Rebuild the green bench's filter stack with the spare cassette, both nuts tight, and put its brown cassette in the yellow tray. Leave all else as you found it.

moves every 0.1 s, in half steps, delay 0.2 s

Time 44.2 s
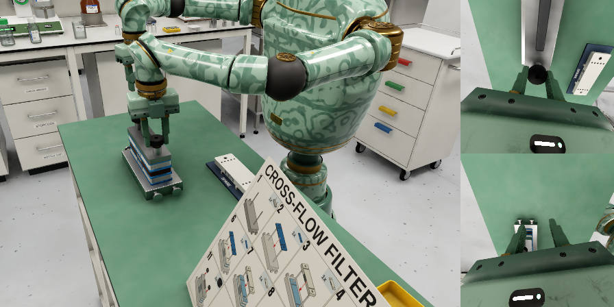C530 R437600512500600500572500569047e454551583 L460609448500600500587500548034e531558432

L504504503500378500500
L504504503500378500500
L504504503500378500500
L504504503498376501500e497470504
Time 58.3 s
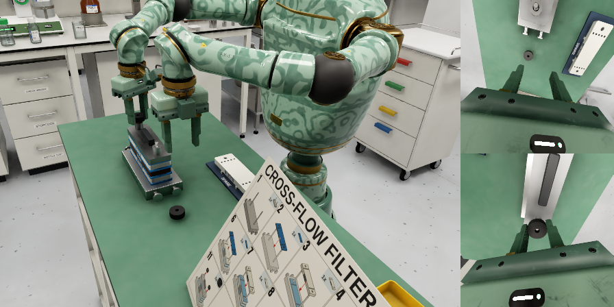C530 R441611481500600500452500412035e461547551 L478600430500600500587500550053e549553415

R503500501498384501500
R503500501498418501500
R503500501497460499514
R503500501497486499512
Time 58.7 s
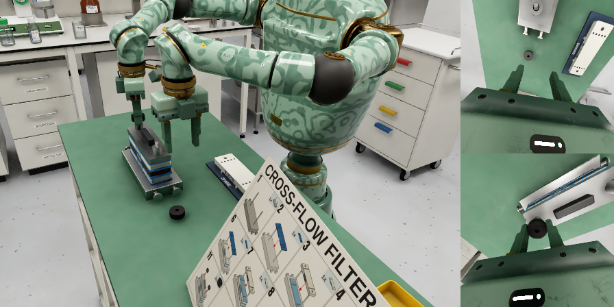C530 R441611481499600501534501406035e462545550 L478600430500600500587500550053e549553415

hold
R500498500500500500500
R500498500500508500500
R500498500500546500500
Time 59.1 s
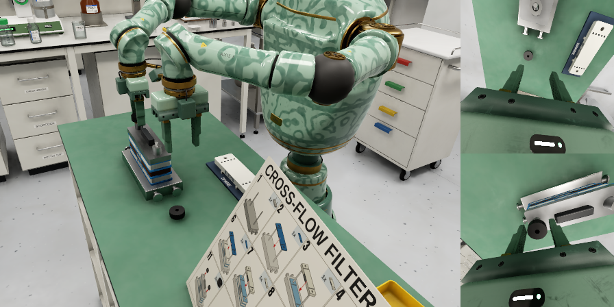C530 R442611481500600500544500410047e462545551 L478600430500600500587500550053e549553415

R501500502500588500500
R501500502502610499500e497514499
R500498500502616499500
R500498500502616499500
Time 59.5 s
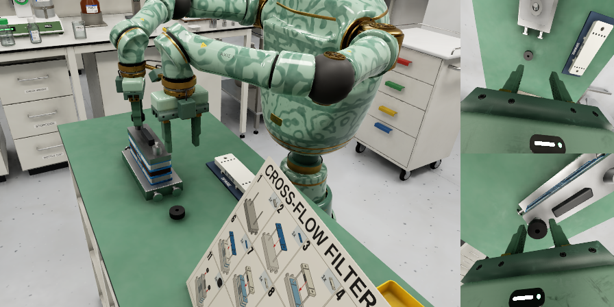C530 R442611481500600500504500400047e462545551 L478600430500600500587500550053e549553415

R501500502500616500500
R501500502500616500500
R500498500500614500500
R502498499502616499500
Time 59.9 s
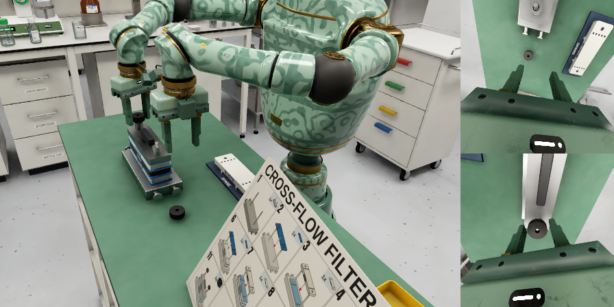C530 R441611481500600500429500430047e461548551 L478600430500600500587500550053e549553415

R502498499502616499500
R503498501502616499500
R501500502500616500500
R501500502500616500500e496514502
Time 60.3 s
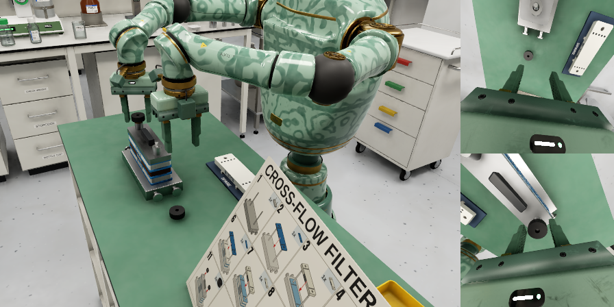C530 R442611481500600500400500506047e461549551 L478600430500600500587500550053e549553415

R500498500502614499500
R500498500502614499500
R502500499503616501500
R501500502502614499500
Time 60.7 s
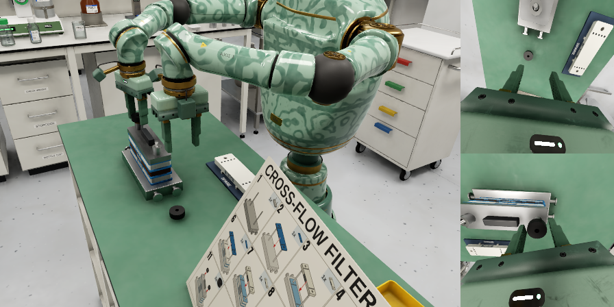C530 R441611481500600500437500578047e461551552 L478600430500600500587500550053e549553415

R501498502500614500500e497518504
R501498502500614500500
R502500499502614499500
R500500500502616499500
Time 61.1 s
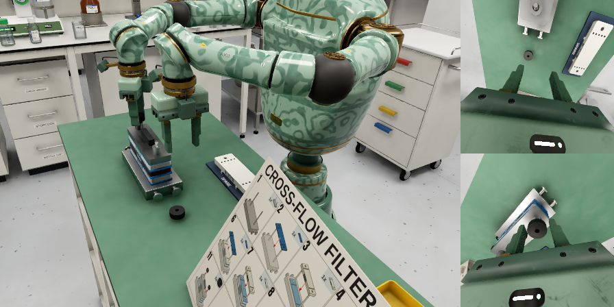C530 R441611481500600500515500599047e460554552 L478600430500600500587500550053e549553415

R501500502502618499500
R501498502500616500500
R503498501500614500500
R500498500502616499500
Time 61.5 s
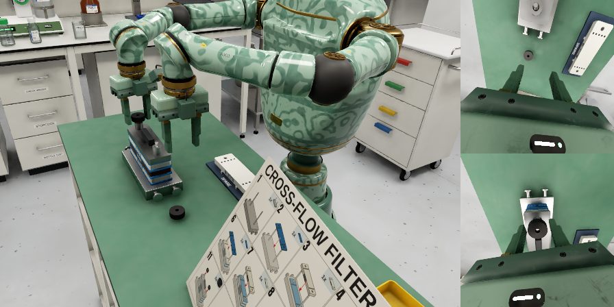C530 R441611481500600500583500556047e460557552 L478600430500600500587500550053e549553415

R500498500502608499500
R500500500500570500500
R503500501
R501498502500504500500
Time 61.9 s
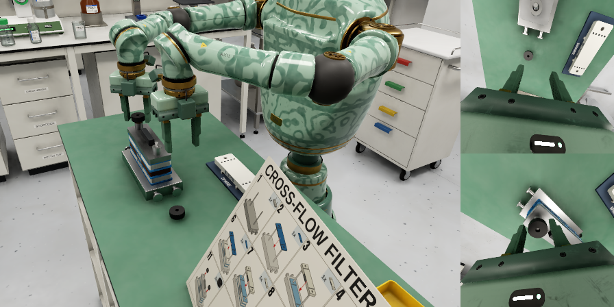C530 R441611481500600500598500481047e461560551 L478600430500600500587500550053e549553415

hold
hold
R502500499500498500477
R502500499500492500500
R503498501500450500500
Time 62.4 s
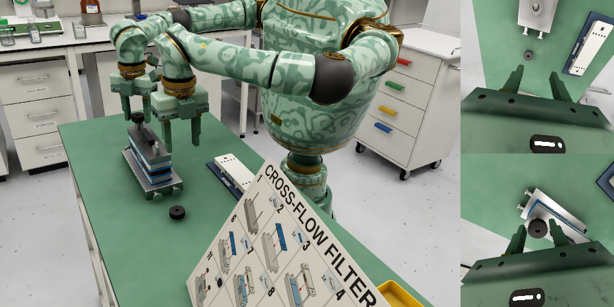C530 R441611481500600500597500476047e461560551 L478600430500600500587500550053e549553415

R503498501498406501500
R501498502498382501500e498492501
R501500502498376501500
R500500500498376501500
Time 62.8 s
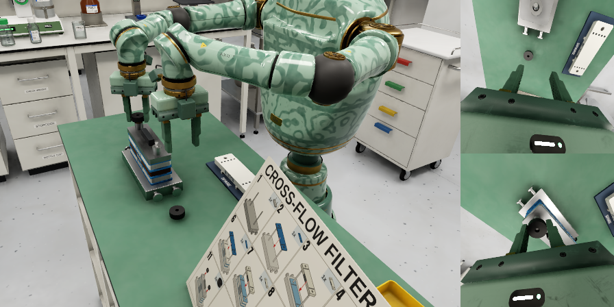C530 R442611481500600500600500510033e461559552 L478600430500600500587500550053e549553415

R500500500498376501500
R500500500498376501500
R500500500498376501500
R500500500496378502500
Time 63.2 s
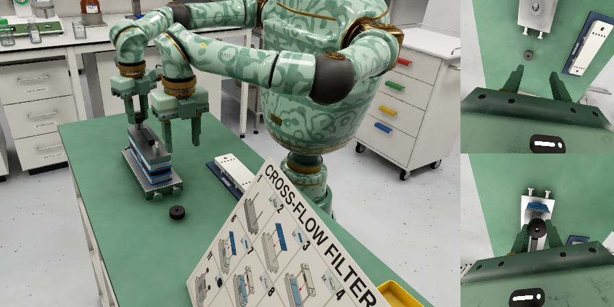C530 R442611481500600500555500583033e461556551 L478600430500600500587500550053e549553415

R500500500496374502500
R500500500496376500500
R502500499497376499500
R502500499497374499500
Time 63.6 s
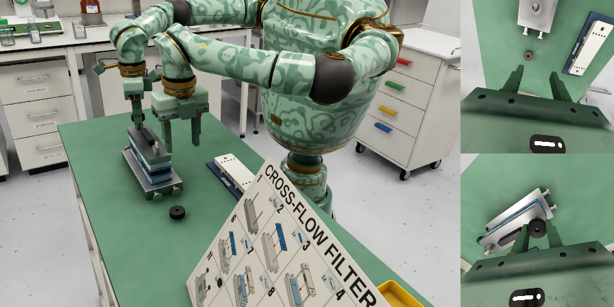C530 R442611481500600501470499595033e461552551 L478600430500600500587500550053e549553415

R502500499497376499500
R502500499497376499500
R502500499497376499500
R502500499496378497500
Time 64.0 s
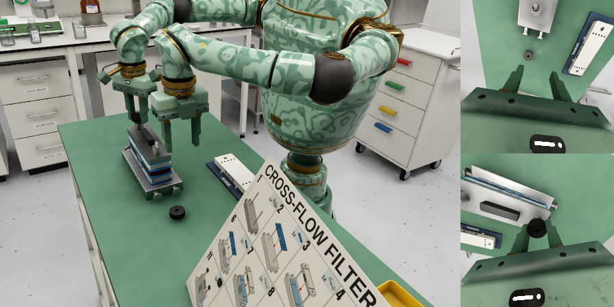C530 R441611481499600501407499536033e461549551 L478600430500600500587500550053e548553415

R502502499496378497500
R502502499497378499500
R502502499497376499500
R502502499497376499500
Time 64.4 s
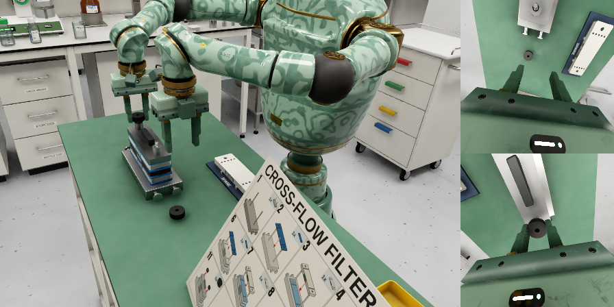C530 R441611481499600500413500450033e461547551 L478600430500600500587500550053e548553415

R504502498497378499500
R504502500497376499500
R504502500497382499500
R504502500497418499500
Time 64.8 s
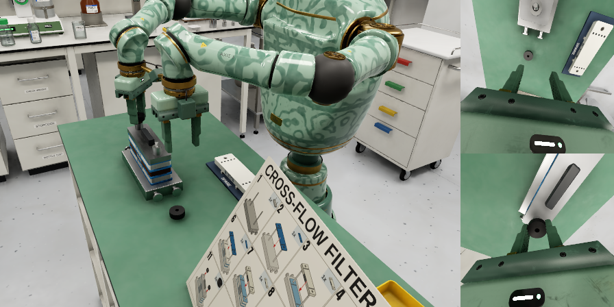C530 R441611481499600501483500401033e462545550 L478600430500600500587500550053e549553415

R504502500497456499515
hold
hold
R498498501
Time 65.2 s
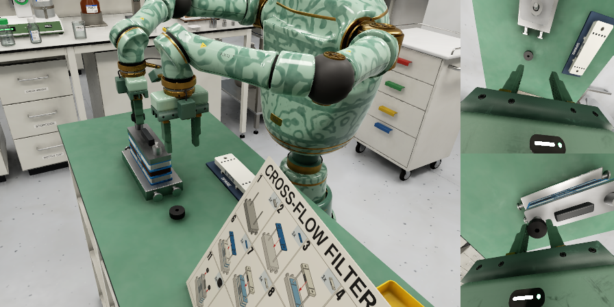C530 R442611481499600501543501409048e462544550 L478600430500600500587500550053e549553415

R498498501500508500500
R500498500502546499500e500510500
R503498501502588499500
R501500502500612500500
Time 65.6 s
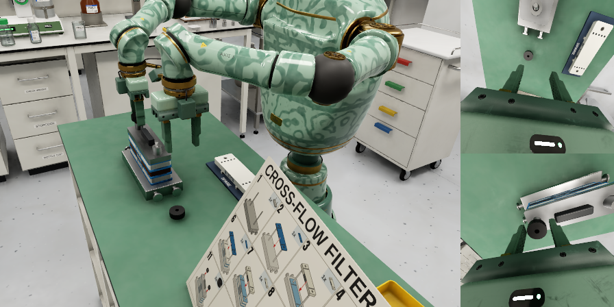C530 R441611481500600500542500409048e462545550 L478600430500600500587500550053e549553415

R500498500500616500500
R500498500500616500500
R502498499502616499500
R501500502502616499500
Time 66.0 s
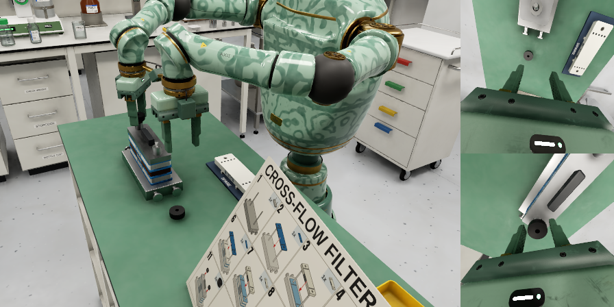C530 R441611481500600500473500404048e461547551 L478600430500600500587500550053e549553415

R501500502500614500500
R501500502500616500500
R500498500500614500500
R502498499502614499500
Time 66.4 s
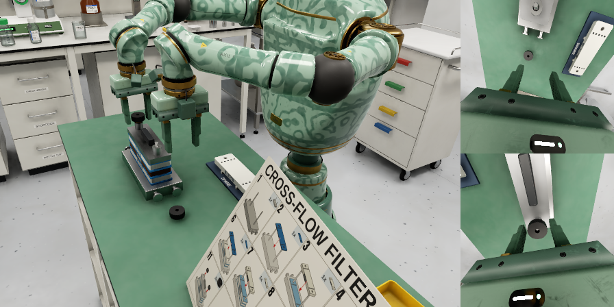C530 R442611481500600500410500456048e461548551 L478600430500600500587500550053e549553415

R503498501502616499500
R501500502502616499500e498516501
R500500500500616500500
R500500500500616500500
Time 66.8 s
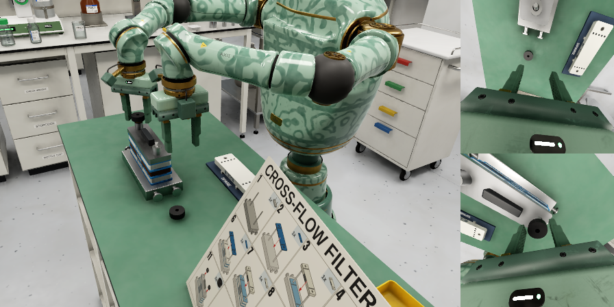C530 R442611481500600500406500535048e461549551 L478600430500600500587500550053e549553415

R503498501503616501500
R503498501502616499500
R500498500502616499500
R501500502502614499500
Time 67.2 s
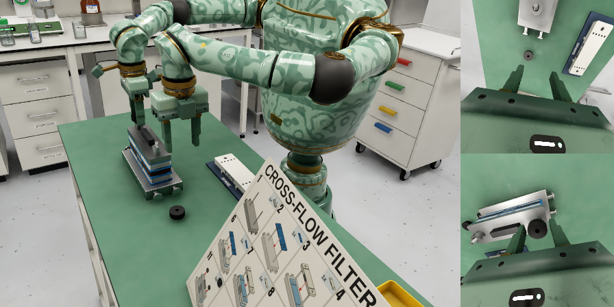C530 R442611481500600500463500593048e461552552 L478600430500600500587500550053e549553415

R500500500500614500500
R500500500500616500500e498520501
R501498502502616499500
R501498502502616499500
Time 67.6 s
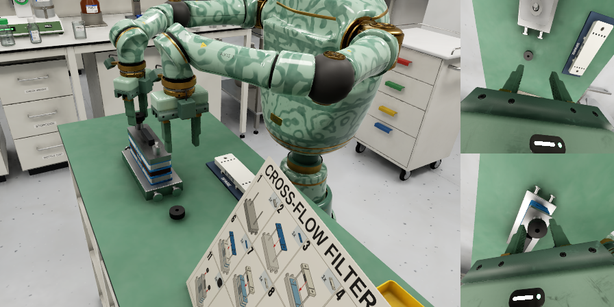C530 R441611481500600500544500590048e461555552 L478600430500600500587500550053e549553415

R502498499502616499500
R503500501502614499500
R501500502500608500500
R500500500500570500500
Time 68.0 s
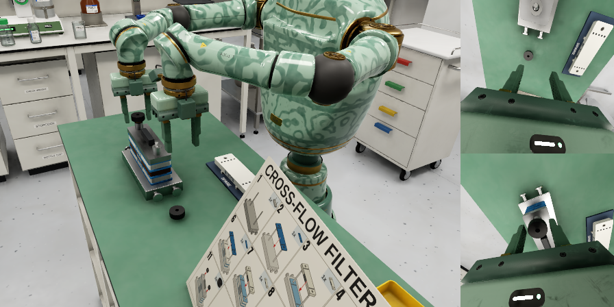C530 R442611481500600500596500528048e461558551 L478600430500600500587500550053e549553415

hold
hold
hold
R501498502500500500477
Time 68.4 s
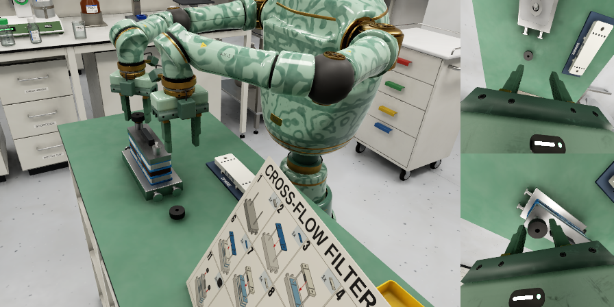C530 R441611481500600500597500476048e461560551 L478600430500600500587500550053e549553415

R501498502500492500500
R501498502498450501500
R501498502498404501500
R501498502499382503500
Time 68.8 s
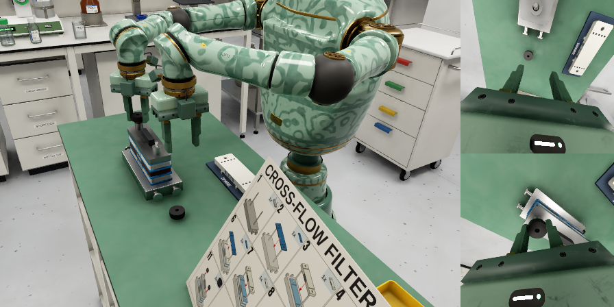C530 R442611481500600500598500482034e461560551 L478600430500600500587500550053e549553415

R501498502501378502500
R501498502499374503500
R501498502498376501500
R501498502498376501500e499492498
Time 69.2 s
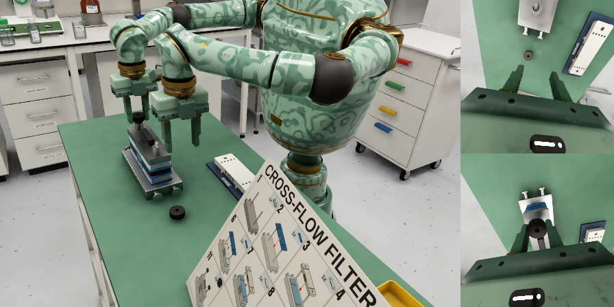C530 R442611481500600500579500561034e460557552 L478600430500600500587500550053e549553415

R500498500498376501500
R500498500498378501500
R500498500496376502500
R500498500496376502500
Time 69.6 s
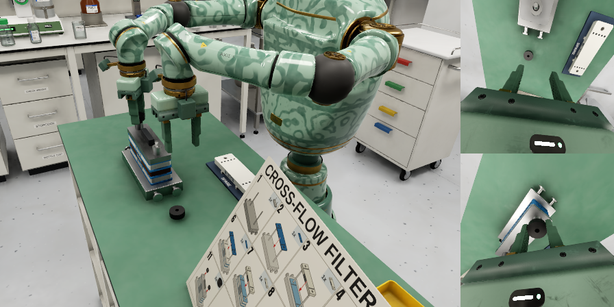C530 R442611481500600501502499600034e461554551 L478600430500600500587500550053e549553415

R500498500498374501500
R502498499498374501500
R502498499497378499500
R502498499497376499500
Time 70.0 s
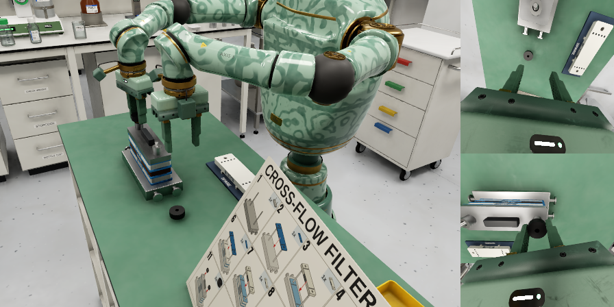C530 R441611481500600500424499564034e461551551 L478600430500600500587500550053e549553415

R502498499498376501500
R502498499498378501500
R502498499500376500500
R502500499498376501500
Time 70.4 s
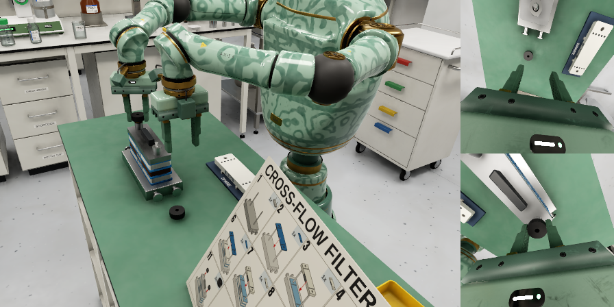C530 R441611481500600500402500482034e461548551 L478600430500600500587500550053e548553415

R503500501498376501500
R503500501498374501500
R503498501498376501500
R503498501500376500500
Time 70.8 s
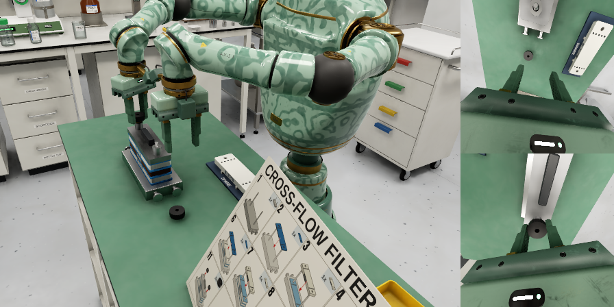C530 R441611481500600500452500412034e461546551 L478600430500600500587500550053e549553415

R503498501500382500500
R502498499498418501500
R502500499498458501514
hold
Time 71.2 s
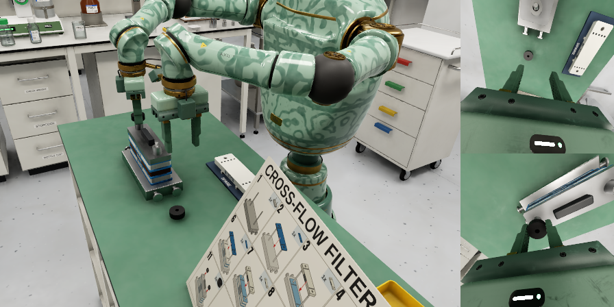C530 R441611481500600500534500406033e462545550 L478600430500600500587500550053e549553415

R500498500500496500500
hold
R501498502500508500500
R501500502500546500500
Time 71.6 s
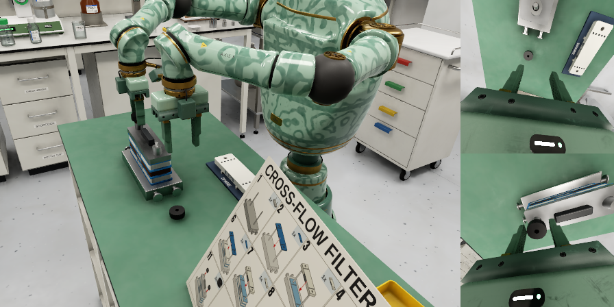C530 R442610481500600500544500410047e462544550 L478600430500600500587500550053e549553415

R501500502500588500500e495514504
R500500500500612500500
R500500500502616499500
R500498500502616499500
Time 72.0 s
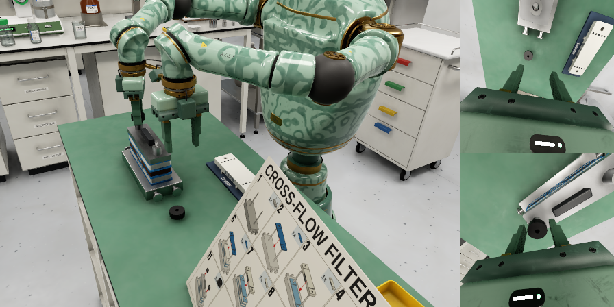C530 R442611481500600500504500400047e462545551 L478600430500600500587500550053e549553415

R503498501500616500500
R503498501500616500500
R501498502500616500500
R500500500500616500500
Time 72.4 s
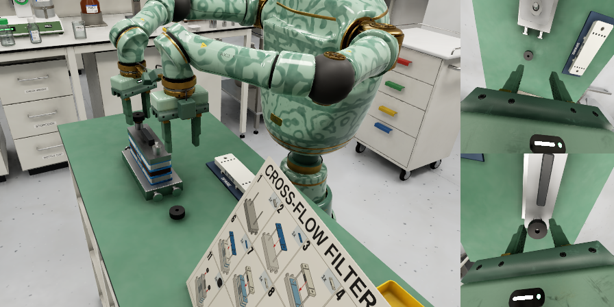C530 R442611481500600500429500430047e461547551 L478600430500600500587500550053e549553415

R500500500500614500500
R503498501502616499500
R501498502502616499500
R500498500500614500500
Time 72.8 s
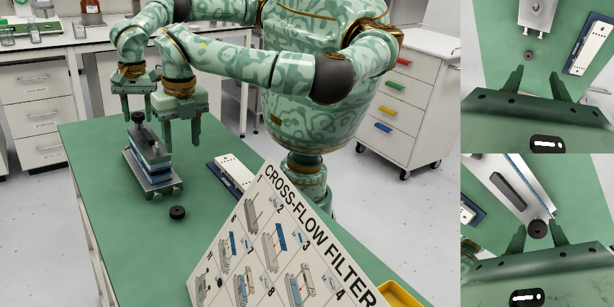C530 R442611481500600500400500505047e461549551 L478600430500600500587500550053e549553415

R500500500500616500500
R503500501502616499500
R503498501502614499500e499518503
R500498500502616499500
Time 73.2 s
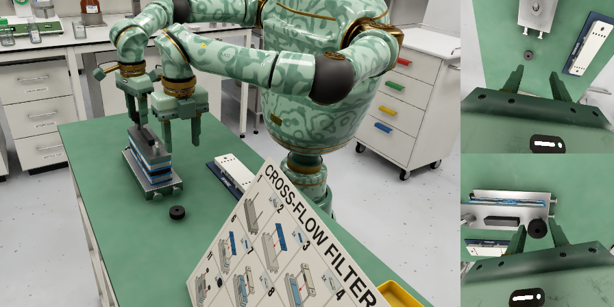C530 R442611481500600500436500577047e461550552 L478600430500600500587500550053e549553415

R500500500502614499500
R501500502502614499500
R503498501500616500500
R501498502500616500500
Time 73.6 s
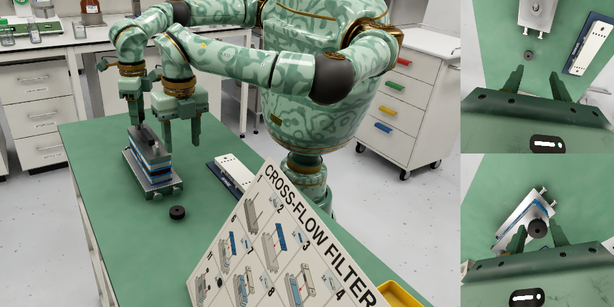C530 R442611481500600500514500599047e461554551 L478600430500600500587500550053e549553415

R500500500502614499500
R500500500502614499500
R500498500502614499500
R503498501502616499500
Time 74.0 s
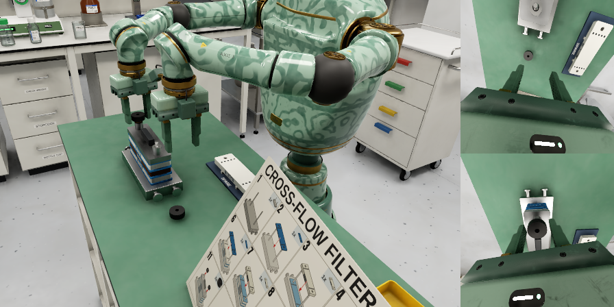C530 R442611481500600500583500556047e460556552 L478600430500600500587500550053e549553415

R503500501500608500500
R501500502500570500500
R500498500500526500500
R500498500
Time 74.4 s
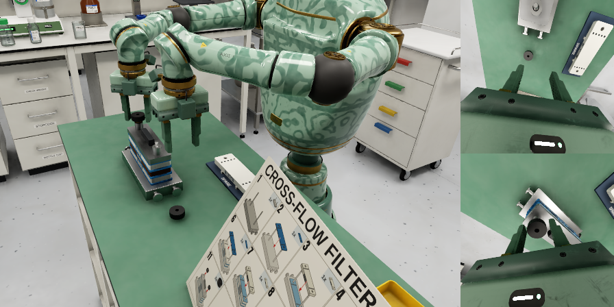C530 R442611481500600500598500482047e461559552 L478600430500600500587500550053e549553415

R503498501500500500500
R501500502
R501500502500500500477
hold
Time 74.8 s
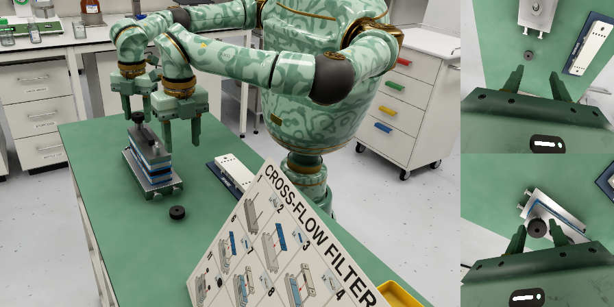C530 R442610481500600500597500476047e461559552 L478600430500600500587500550053e549553415

hold
hold
R500498500500492500500
R501498502500450500500
